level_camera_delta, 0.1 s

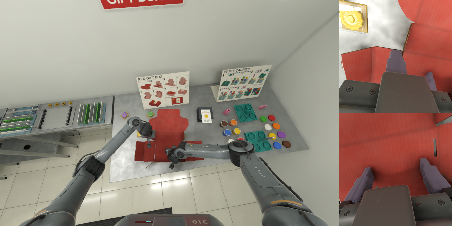R 31 927 103, 0 95 31, 100 0 0, 93. L -145 870 187, 0 100 0, 100 0 1, 0. Base. Head 0 66. Camera 1806, 0 91 41, 100 0 0

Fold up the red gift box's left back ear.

R500510499500500500501 L527499499500500500500 B500500500
